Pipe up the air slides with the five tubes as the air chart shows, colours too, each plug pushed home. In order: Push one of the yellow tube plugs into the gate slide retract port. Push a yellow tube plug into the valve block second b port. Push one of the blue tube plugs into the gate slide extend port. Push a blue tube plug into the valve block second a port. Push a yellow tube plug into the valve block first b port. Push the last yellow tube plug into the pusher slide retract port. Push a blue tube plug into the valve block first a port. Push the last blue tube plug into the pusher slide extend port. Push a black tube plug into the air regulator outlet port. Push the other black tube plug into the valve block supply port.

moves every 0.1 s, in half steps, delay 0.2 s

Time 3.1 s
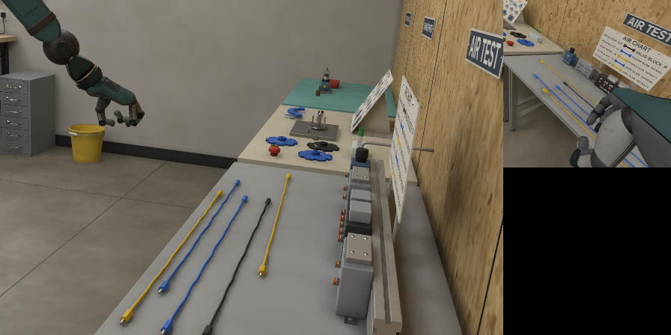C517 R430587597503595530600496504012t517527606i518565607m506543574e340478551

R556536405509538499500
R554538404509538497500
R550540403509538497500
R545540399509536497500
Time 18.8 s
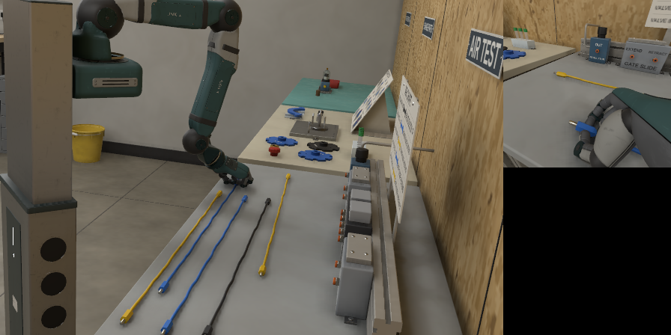C517 R500647692506581558599502487000t518535606i519557606m506540564e481519671

R508480547500492500500
R513484571502488501500
R515488589503486499500
R517492598501484498500
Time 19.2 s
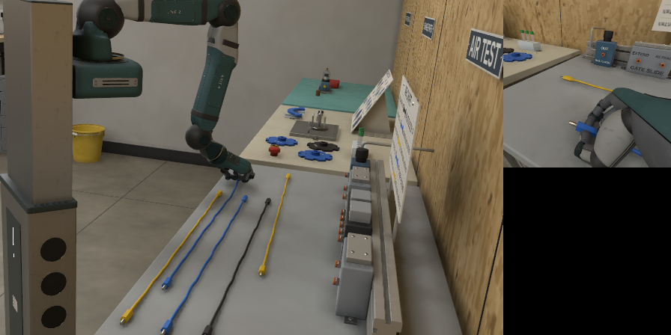C517 R501644698504581558600502491000t517536606i519557607m506540564e479515674

R517496598500484500500
R517500598502486501500
R515502595502488501500
R512508580502490501500
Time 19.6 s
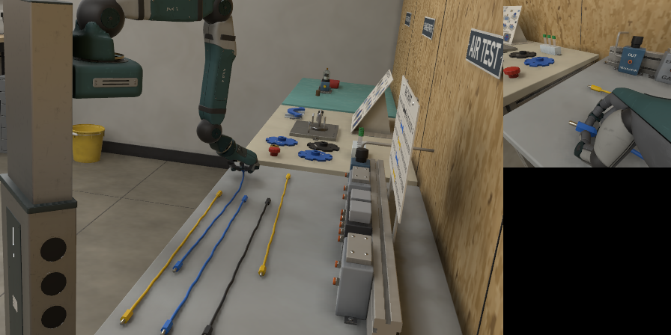C517 R504643718498581559600501502000t517536606i519557607m506540564e473514681

R510512560500492500500
R507516536
R504516520
hold
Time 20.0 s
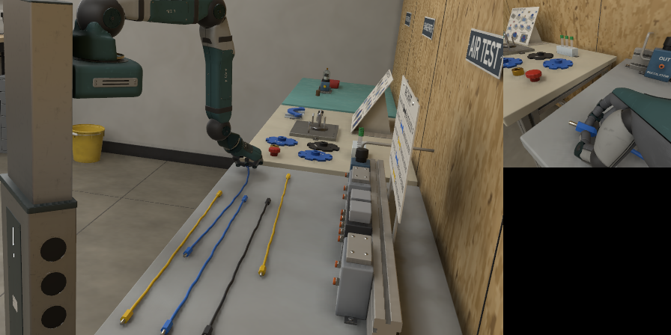C517 R507645735493581559600502509000t517536606i519557607m506540564e469517687

R499504502
hold
hold
Rt502516491i503484491
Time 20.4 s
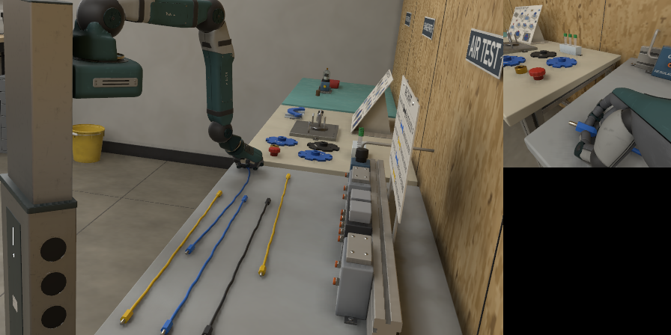C517 R507647738493581559599502510000t517536606i519557607m506540564e469520687

Rt501506497i501494497
Rt500499500i500501500
Rt500497500i500503500
R500500500500500500500t500496500i499505500
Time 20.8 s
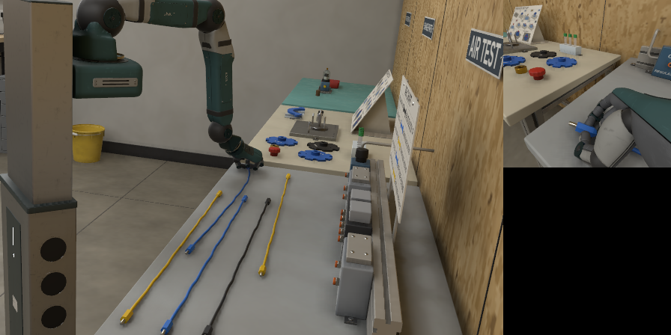C517 R507647738493581559599502510000t517534606i519557607m506540564e469520687

Rt500492500i499508500m500501505
Rm500502507
Rt500497500m501502507
Rm501502505
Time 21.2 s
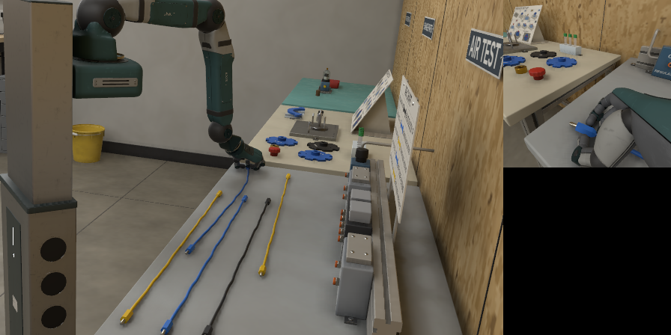C517 R507647738493581559599502510009t517528607i518565607m506541566e469520687

Rm500502504
hold
Rm500501502
Rm500500502
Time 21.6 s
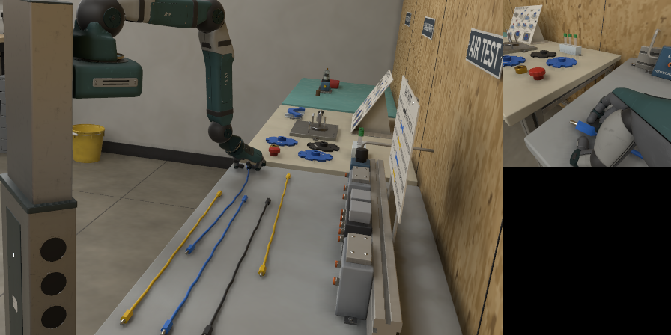C517 R507647738493581559599502510014t517527607i518567607m506543573e469520687

hold
hold
R500500500
R498492499
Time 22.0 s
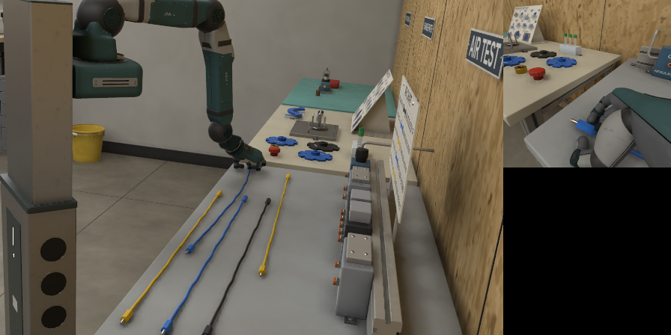C517 R507647738493581559599502510014t517527607i518567607m506543574e469520687

R499478497
R495462488
R491450476500502500500
R486442460500502500500m500500499
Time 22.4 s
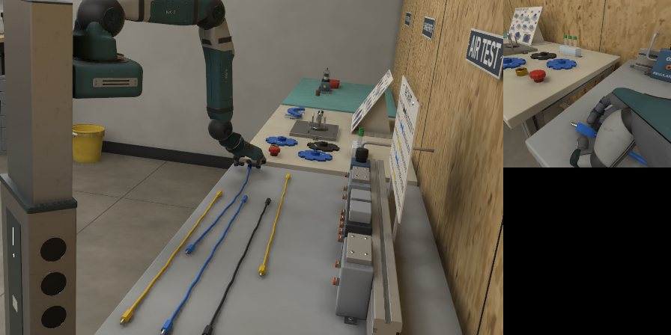C517 R507644737493581559599502510014t517527607i518567607m506543575e469518687

R479438443498504499500
R472440430498506499500
R468448422498506499500
R468458418497508501500
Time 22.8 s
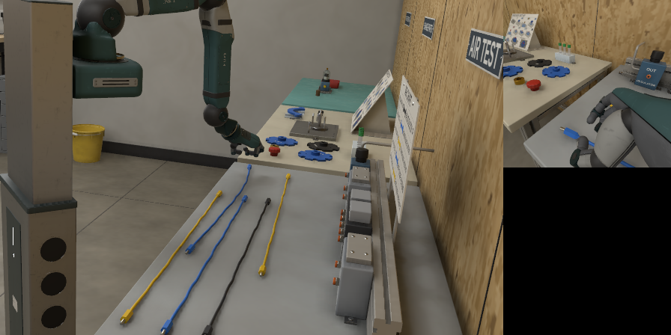C517 R504631727495581558600501507014t517527607i518567607m506543574e469505684

R467466414497508501500
R466476411497510501500
R466484409498512499500
R465492407498512499500
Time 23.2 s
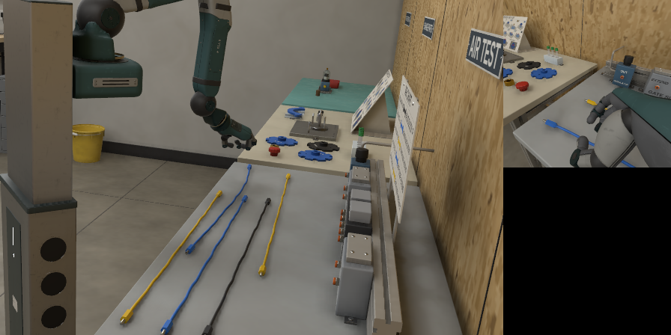C517 R497622709498582557600501501014t517527606i518567607m506543574e470493678

R465498407496514501500
R465504407496514501500
R465510407497516501500
R465518407497518501500
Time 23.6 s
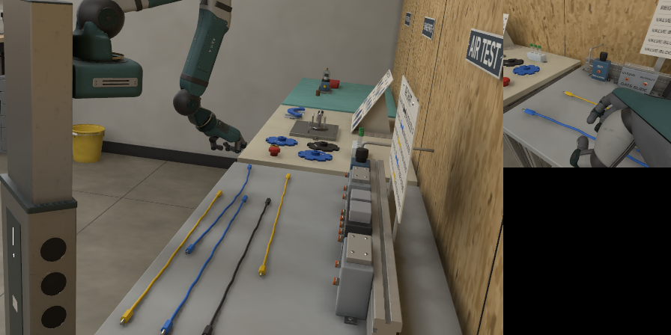C517 R489620689504583555600501491014t517527607i518567607m506543574e474492670

R467524407497520501500
R470532410498522499500
R475544414498522499500
R484550432497518501500
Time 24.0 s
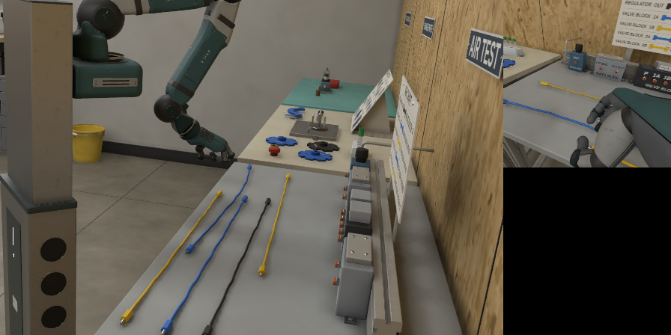C517 R482624669511584553597502477014t517527606i518567607m506543574e483500661

R495552458497512501500
R502540482
R502520494
hold
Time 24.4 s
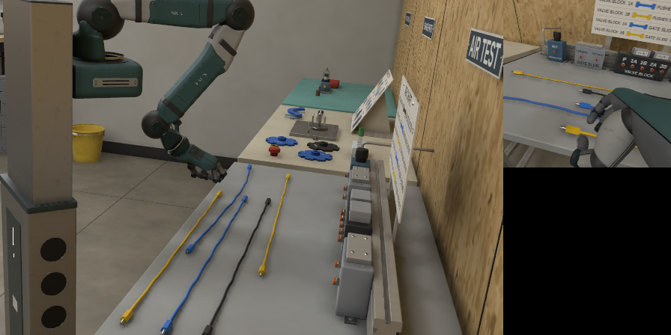C517 R479635657517585550594502466014t517527606i518567607m506543574e490517651

hold
R501498498
hold
R504502501t500501500
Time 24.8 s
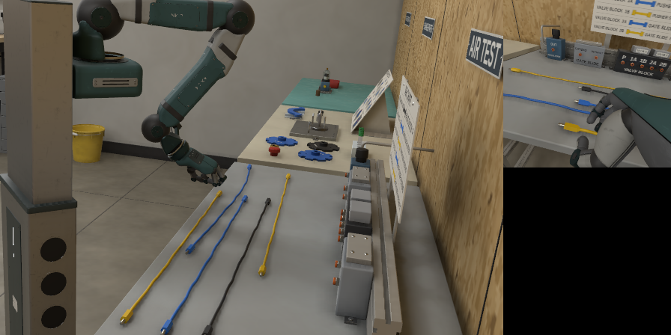C517 R480636657517585550594501466014t517527606i518567607m506543574e490519650

R519510512t500504499i500497499m500500499
R534522526503496499500t500502500i500497501m500500501
R535538528t500505498i500495499m500500499
R527548521502496501500t500499500i500500501m500500501
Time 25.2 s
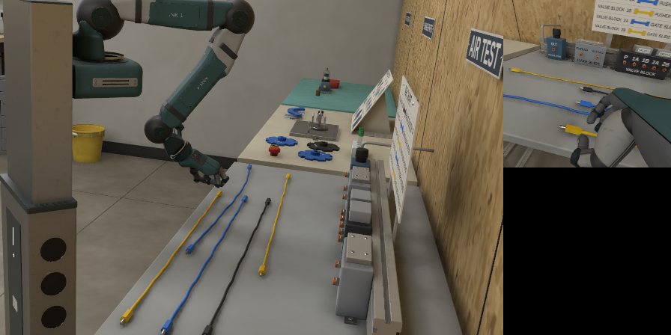C517 R482638658517585550594501467011t517529606i518566607m506543574e490519651

R515542511500498500500t501504498i501496498m500500499
R508528502t500498501i500501501m500500501
R503514499
hold
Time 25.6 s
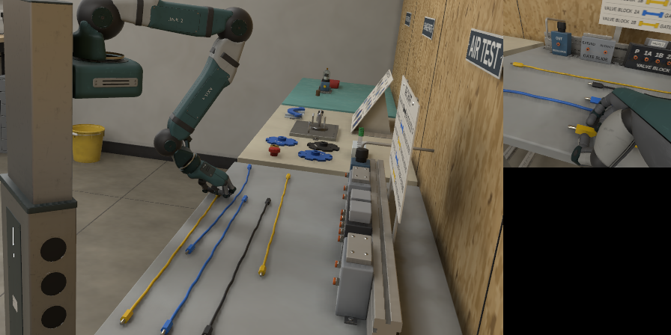C517 R487647662516584552595501469007t518531605i518563607m506543574e489524654

Ri499502501
Ri499503501m500501501
Rt500504501i500497501
Ri500496501
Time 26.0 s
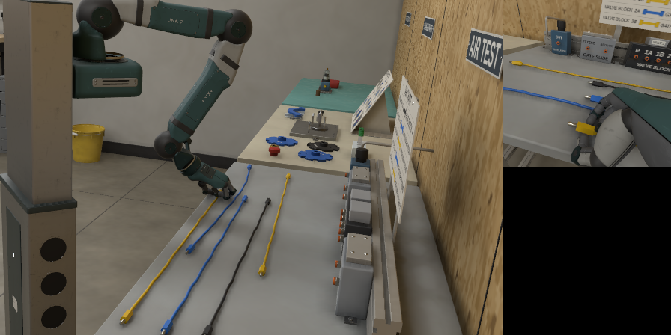C517 R487647662516584551595501469008t518530606i518563607m506543574e489526654

hold
Rt500503500i500501500
Rt500502498i501496498
Rt500511494i502488494m500500497
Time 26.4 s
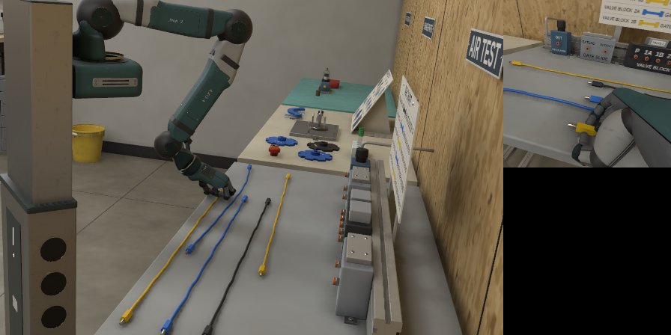C517 R488647662516584551595501469004t518533607i518561608m506544574e489526653

Rt502518489i504481489
Rt502521487i504479487m500500497
Rm500500497
Rt502521487m500500497
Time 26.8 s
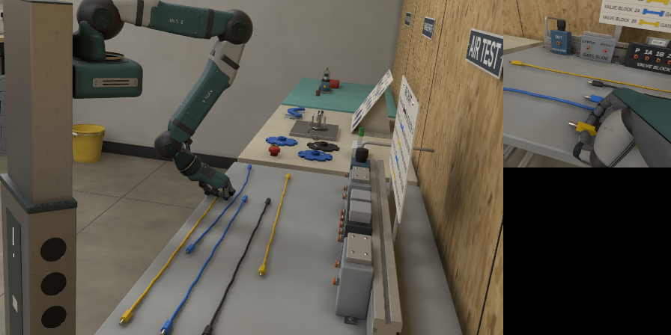C517 R488647662516584551595501469001t518535605i519558606m506544571e489526653

Rm500500497
Rm500500497
hold
Rm500500497
hold
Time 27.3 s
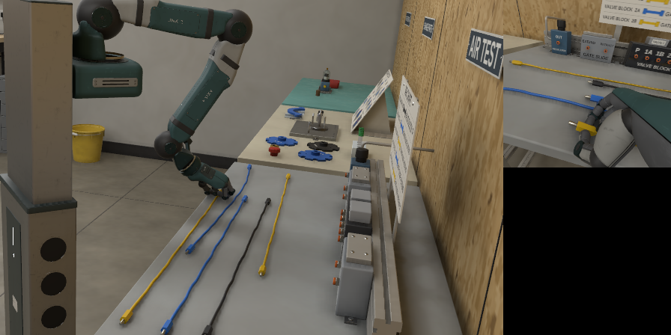C517 R487647662516584551595501469000t518536606i519558606m506544567e489526654

hold
Ri504480488m499496499
hold
hold
hold
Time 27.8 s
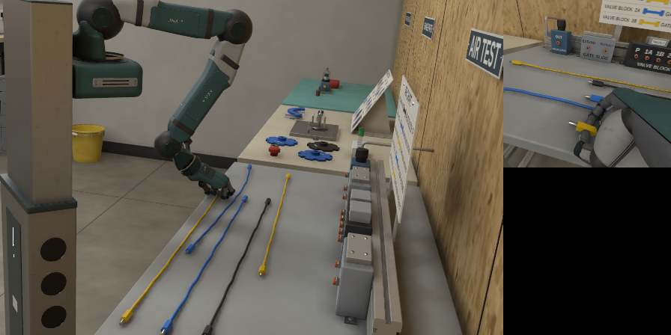C517 R487647662516584551595501469000t518536606i519558606m506542564e489526654

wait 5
R500492500
R500482500
R506466500501504503500
R514450496505508504500
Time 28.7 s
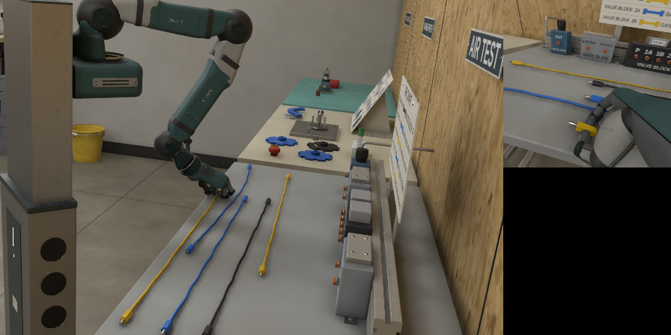C517 R487647662516584551595501469000t518536606i519558606m505540564e489525654

R527436494510516509500
R543432491512522514500
R550442489514526515500
R552454488516528516500
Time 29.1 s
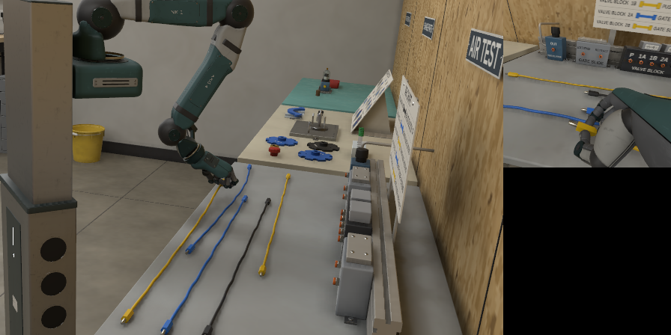C517 R491637662516583554593506463000t518536606i519558607m505540564e489513652

R552466488515528518500
R554474488515528518500
R552480488514528515500
R553482486514528515500
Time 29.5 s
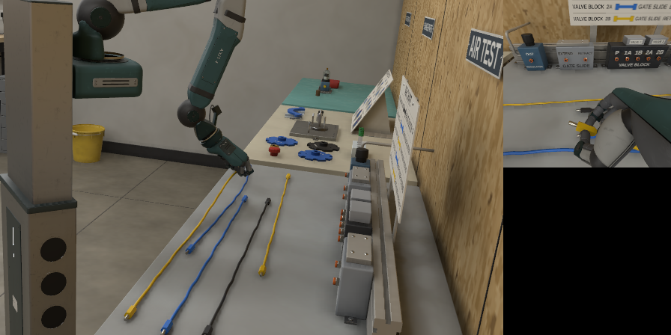C517 R502626660518578559582522446000t518536606i519558607m505540564e486494646

R556486484514530515500
R556490484514530515500
R555494486514528515500
R555496486512528514500
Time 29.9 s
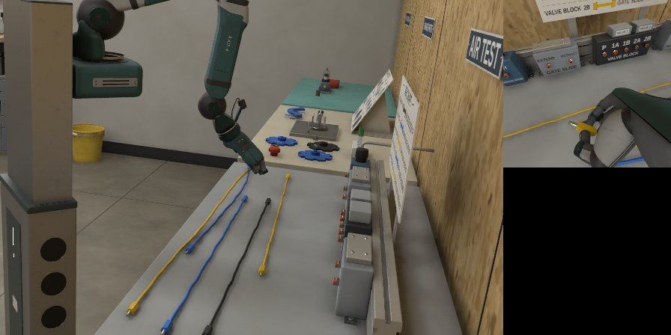C517 R513622657522574564565538434000t518536606i519558607m505540564e483487642

R555498486512530514500
R557500487512530514500
R557502485512530514500
R556504484512530516500
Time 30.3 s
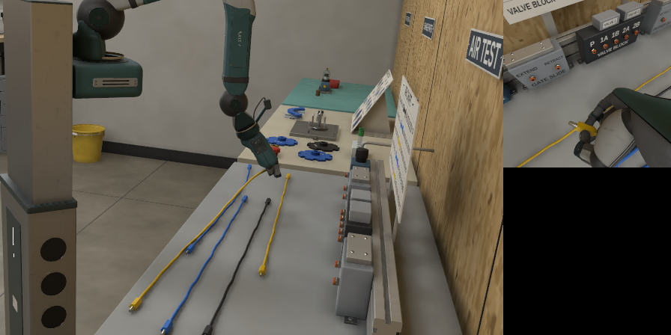C517 R526621655529570566544551426000t518536606i519558607m505540564e482484640

R556506484512530516500
R557510487510530514500
R559514488510532514500
R561518486510532514500
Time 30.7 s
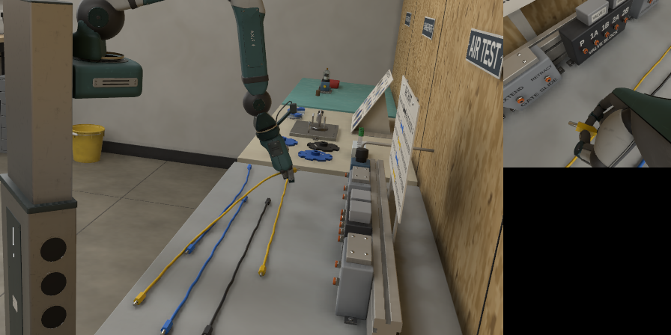C517 R538622653536568564520562424000t518536606i519558607m505540564e484486638

R566528486508530513500
R568538484506528513500
R557542487506522508500
R541540490503512503500
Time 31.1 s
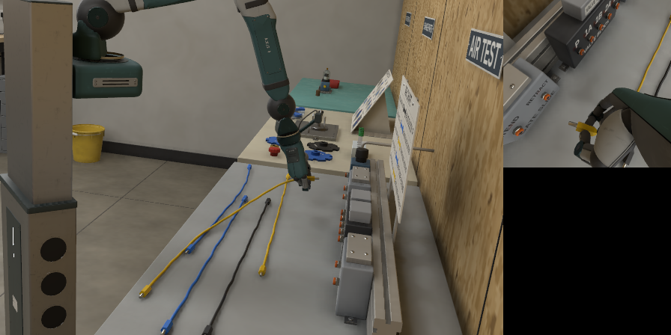C517 R552626650543567560496568427000t518536606i519558607m505540564e487494637

R521524494
hold
R499500497500500500500
hold
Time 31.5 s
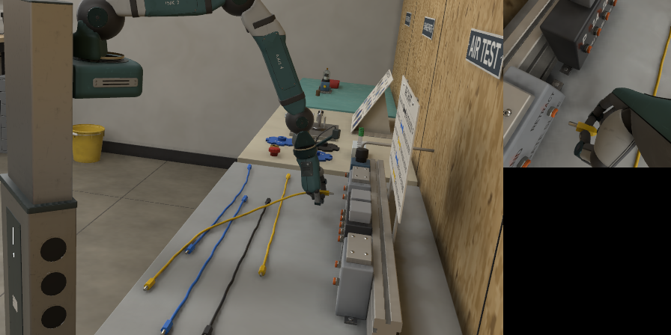C517 R561634648547568557485569429000t518536606i519558607m505540564e491505636

hold
hold
hold
hold
